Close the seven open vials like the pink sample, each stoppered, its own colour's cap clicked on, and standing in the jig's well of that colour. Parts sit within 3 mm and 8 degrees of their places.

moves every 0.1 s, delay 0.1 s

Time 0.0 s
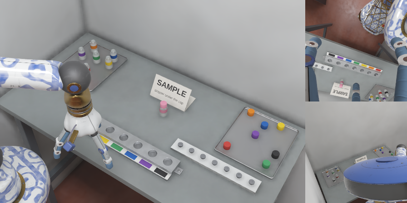C545 R454708415500600500426500568142t500418647i571541647m429541647e373636404

hold
R500499500t500506500i495497500m505497500
R500497500t500512500i490494500m510494500
Ri490494500m510494500
Rt500509499i491495499m509495499
Rt500506500i491495500m509495500
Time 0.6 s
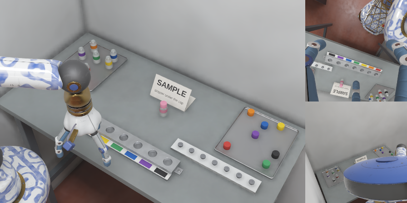C545 R454708415500600500426500568127t500429647i562536647m438536647e373636404

Rt500505500i490495500m510495500
Rt500506500i490494500m510494500
Rt500507500i490494500m510494500
Rt500508500i490494500m510494500 B504502505
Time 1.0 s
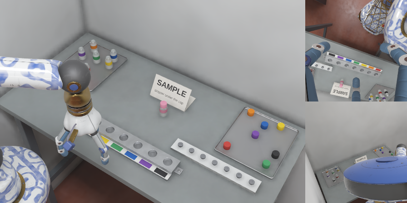C545 R454708415500600500426500568106t500436647i551530647m449530647e373636404

Rt500508500i490494500m510494500 B514507516
Rt500508500i490494500m510494500 B525514528
Rt500508500i490494500m510494500 B532518537
Rt500509500i489494500m511494500 B533519540
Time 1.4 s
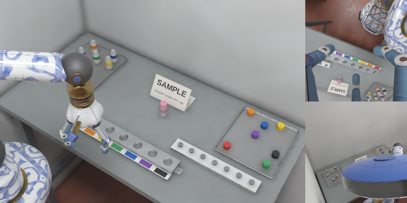C545 R455708421500600500424500565084t500444647i541524647m459524647e375636410

Rt500509500i489494500m511494500 B529516535
Rt500512500i495497500m505497500 B521511525
Rt500512500i495497500m505497500 B510505512
Rt500512500
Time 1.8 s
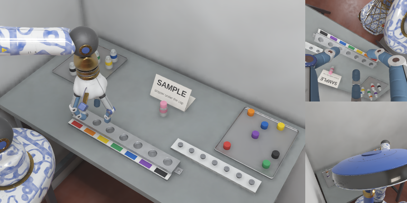C545 R455708447500600499417501556056t500457647i528516647m472516647e377636424

Rt500503499i494497498m506496498
Rt500514495i480489491m520489491
Rt500504500i499500500m501500500
Rt500509498i492495497m508495497
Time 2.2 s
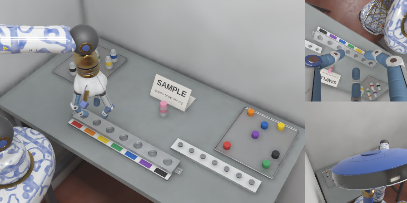C545 R455708448500600500417500556038t500468646i521512645m479512645e377636425

Rt500498502i510505504m490506504
hold
Rt500497502
Rm496502501
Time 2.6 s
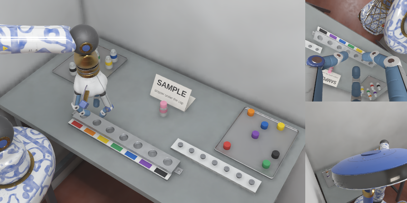C545 R455708448500600500417500556035t500473646i521512645m479512645e377636425

R500499500
R500495500e500495500
R500487500e500486500
R500479500e500480500
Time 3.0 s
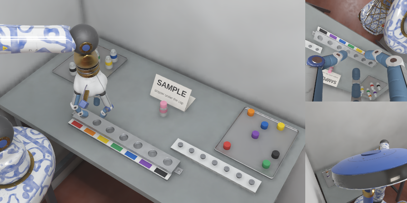C545 R455707448500600500417500556041t500471647i525514646m475514646e377636425

R500477500e500479500
R500479500e500479500
R500486500e500483500
hold
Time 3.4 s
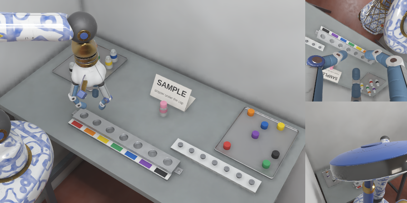C545 R455699448500600500417500556041t500471647i525514646m475514646e377627425

R500499500
hold
hold
hold
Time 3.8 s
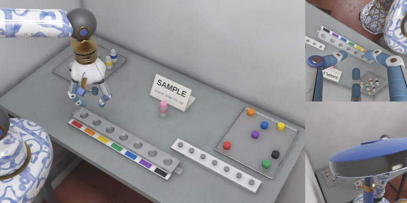C545 R455696448500600500417500556041t500471647i525514646m475514646e377625425

R497500510500501500500
R492502522500502500500
R488509535500504500500
R485516543500505500500
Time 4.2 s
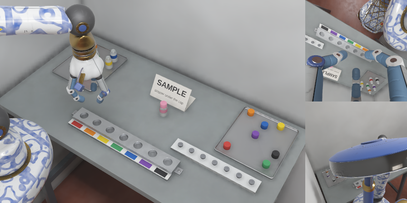C545 R453697454500600500418501558041t500471647i525514646m475514646e377625425

R484521547500505500500
R483522548501505500500
R483523547501506500500
R483523547501506500500
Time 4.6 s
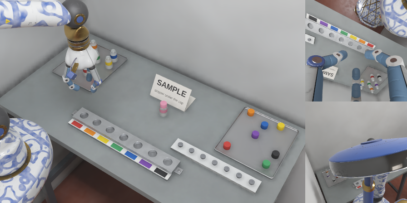C545 R445706474501600499423501564041t500471647i525514646m475514646e379624429

R484524547501506500500
R484524547501506500500
R484524547501507500500
R484523547501507500500
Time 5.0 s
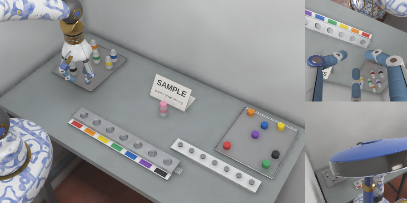C545 R439715491501600499428501570041t500471647i525514646m475514646e385624438

R484523547501507500500
R484524547501507500500
R484524548502507500500
R484523548502507500500
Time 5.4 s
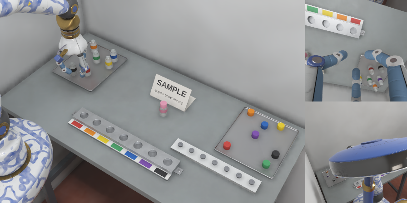C545 R431726512500600498436501577041t500471647i525514646m475514646e391626451

R483523547501506500500
R483524547501506500500
R484524548501506500500
R485524547501506500500
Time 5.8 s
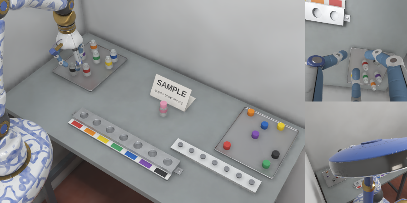C545 R423737534500600499445501583041t500471647i525514646m475514646e395632468

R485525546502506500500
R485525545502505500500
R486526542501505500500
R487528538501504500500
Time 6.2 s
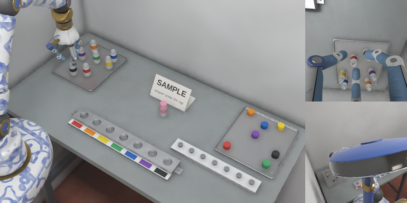C545 R416748553500600499452501588041t500471647i525514646m475514646e396642485

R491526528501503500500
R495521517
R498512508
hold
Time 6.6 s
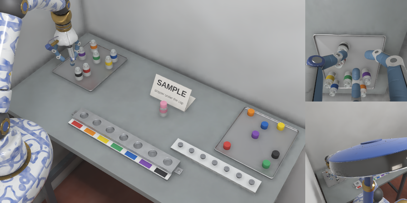C545 R412758564500600499455501589041t500471647i525514646m475514646e396652496

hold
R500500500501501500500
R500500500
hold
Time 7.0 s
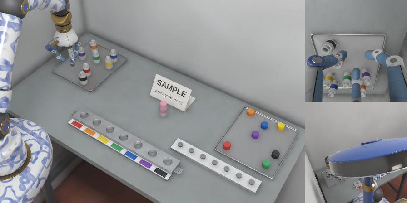C545 R412758564500600500456500590041t500471647i525514646m475514646e396652497

hold
R507499493500503500500
R515499485500506500500
R524498478500508500500
R528499474500509500500
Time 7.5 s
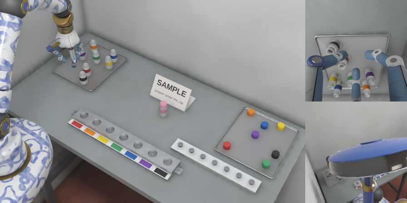C545 R414758562500600500459500591041t500471647i525514646m475514646e397651495

R524502477500508500500
R516505484499506500500
R508504493499504499500
hold
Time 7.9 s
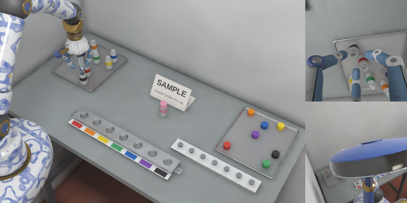C545 R424759553500600500470499595041t500471647i525514646m475514646e401648491

R500500499500500500500
hold
hold
hold
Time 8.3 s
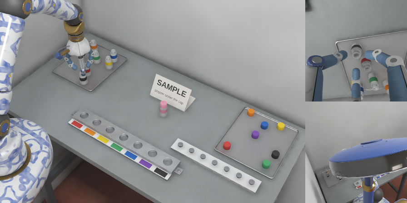C545 R426760552500600500472500596041t500471647i525514646m475514646e401648491

R500511500
R501522501t500502500i499500500m502499500
R501526501t500504499i496498499m504498499e501512513
R500523500t500501500i499499500m501499500
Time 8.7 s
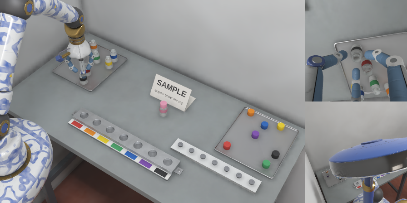C545 R426764552500600500472500596041t500472647i525514646m475514646e402650493

R499514499t500504499i496498499m504498499
Rt500499501i501500501m499500501
R500500500
Rt500501501i499500501m501500501
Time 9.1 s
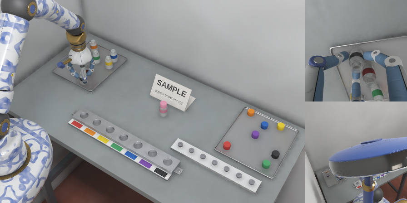C545 R426771552500600500472500596035t500475646i522513646m478513646e402653496

Rt500508500i494497500m506497500
Rt500502499i497499499m503498499
Rt500506498i493496498m507496498
Rt500510496i488493495m512493495
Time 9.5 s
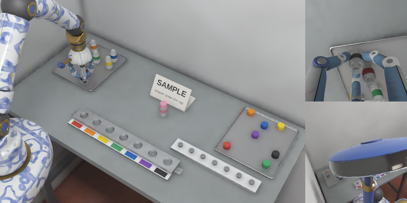C545 R426771552500600500472500596029t500479647i520511647m481511647e402653496

Rt500514495i483490492m517490492
Rt500513495m516491492
hold
hold
R501488498
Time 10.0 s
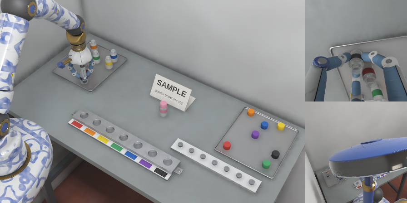C545 R426771552500600500472500596024t500480646i518510646m482510646e402653496

R504476495
R512468485
R521467474
R528475464500499500500
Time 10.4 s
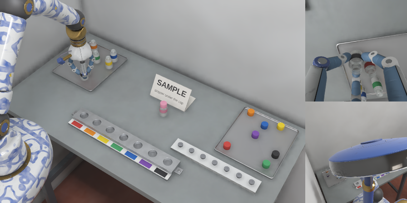C545 R428762549500600500472500596024t500480646i518510646m482510646e402648491

R532485459499498500500
R534494458499498500500
R534499457499498500500
R534501457499498500500
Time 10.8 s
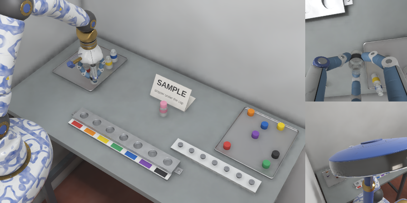C545 R440755535500600500470500595024t500480646i518510646m482510646e406640479

R534502457500498500500
R534502457500497500500
R534502457
R534503457499498500500
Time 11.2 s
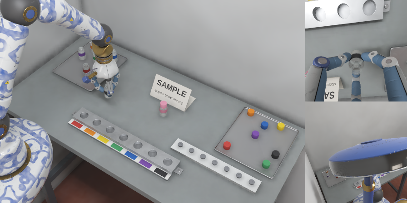C545 R457755514500600501466499594024t500480646i518510646m482510646e413638471

R534503457499497500500
R534503457
R534502457500498500500
R534502458500497500500
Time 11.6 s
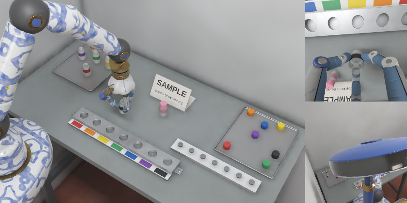C545 R472757496500600500463500593024t500480646i518510646m482510646e420639464

R534502457i484492492
R534503457499498499500
R534502458500498499500e517509487
R533503458500498499500
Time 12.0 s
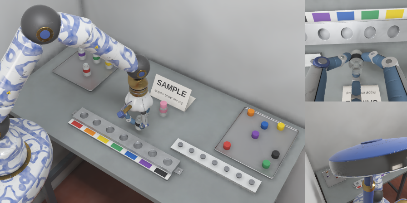C545 R487758477500600500459500591024t500480646i517510646m482510646e429642457

R533503459500498499500
R533504459499498500500
R531505462
R524507470500499499500
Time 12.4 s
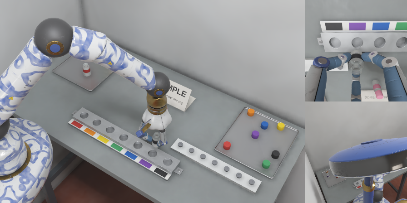C545 R502759460499600500457500590024t500480646i517511646m482510646e437647450

R516507479
R508504489
hold
hold
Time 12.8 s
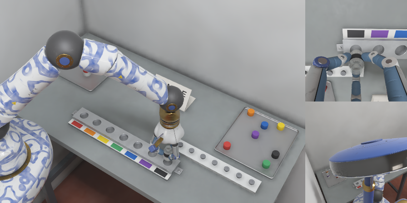C545 R509762450500600500456500590024t500480646i517511646m482510646e443652446

R500500501
hold
hold
hold
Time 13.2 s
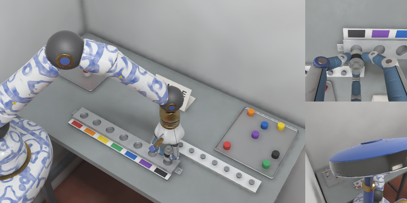C545 R510762450500600500456500590024t500480646i517511646m482510646e443652446

R499508498
R498517497
R499519498
R500516499
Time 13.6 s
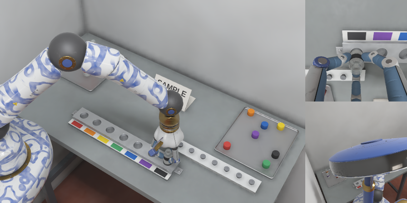C545 R509767449500600500456500590024t500480646i517511646m482510646e444653446

R500509500
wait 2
Rt500506497i492496496m508495496
R500500500t500501500i499500500m501500500
Rt500499500i501500500m499500500
Rt500498500i501501500m499501500
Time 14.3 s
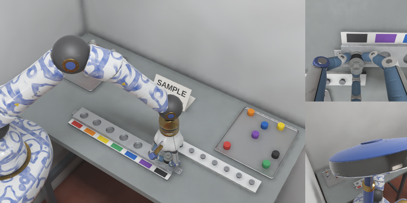C545 R509770449500600500456500590027t500479646i519511646m481511646e446655446

Rt500498500i502501500m498501500
Rt500497500i502501500m498501500
Rt500494500i506503500m494503500
R500497500t500494500i505502500m495503500
R500487500i504502500
R499474501
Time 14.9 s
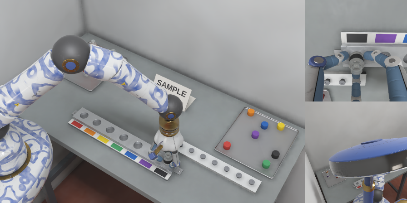C545 R509770449500600500456500590038t500473646i523514646m476514646e446655446

R495461507
R490455515
R482465528500499501500
R475480540500498501500
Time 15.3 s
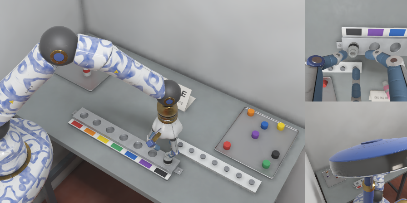C545 R507755452501600500456500590042t500471646i525514646m475515646e438647446

R472493547
R470499548500499500500
R470502548500498501500
R470502548500498501500
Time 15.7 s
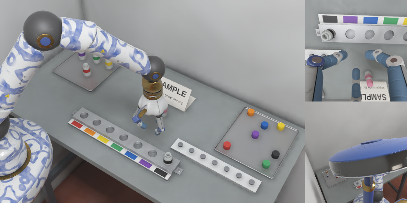C545 R495750471501600500454501589042t500471646i525514646m475515646e429641453

R470502548500498501500
R470502548500498500500
R470503548501498500500
R471503548501498500500
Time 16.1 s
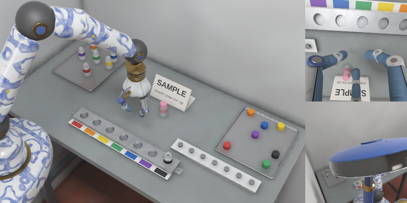C545 R482751491500600499451501587042t500471646i525514646m475515646e424640460

R470502548500498501500
R470502548500498501500e488504523
R470502548501498500500
R470502548501498500500
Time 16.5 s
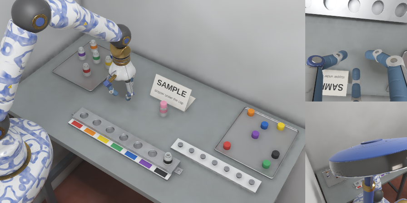C545 R469752512500600499449501586042t500471646i525514646m475515646e419641469

R471502548500498500500
R471503548500498500500
R470503548501498500500
R470502548501498500500
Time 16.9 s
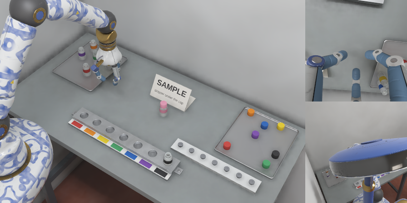C545 R455753533500600499446501584042t500471646i525515646m475515646e414644479

R471502548501498500500
R471502549501498500500
R470502548501498500500
R470503548500498500500
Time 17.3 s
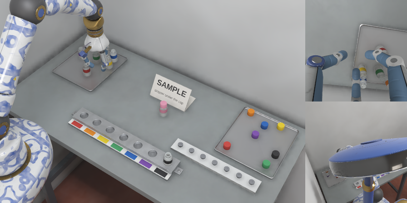C545 R442754554500600500444500583042t500471646i525514646m475515646e410651490

R470503548500498500500
R471503547501498500500
R472504546
R474505543501499500500
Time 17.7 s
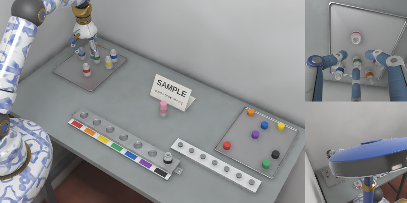C545 R429755574500600499442501581042t500471646i525515646m475515646e405663502

R479507535
R485508524
R493505512
R498502504
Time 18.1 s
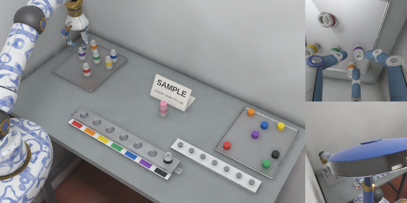C545 R419758589500600499441501581042t500471646i525515646m475515646e401678512

hold
hold
hold
R501511500
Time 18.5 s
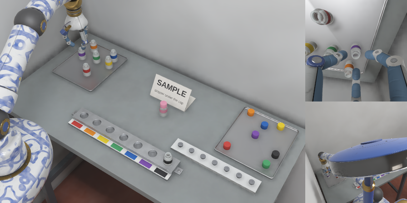C545 R418759590500600500441500581042t500471646i525515646m475515646e400679512

R502522501t500502500i498499500m502499500
R502527501t500503499i496498499m504498499
R501523500t500501500i499499500m501499500
R500514499t500503499i496498499m504497499
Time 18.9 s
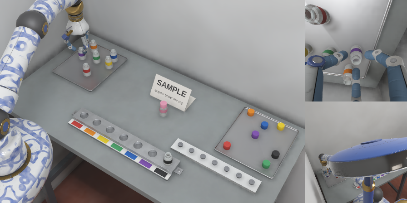C545 R419766590500600500441500581039t500473646i524514646m476514646e401683514

Rt500499501i501500501m499500501
R500500500
Rt500501501i499500501m501500501
Rt500508500i494496500m507496500
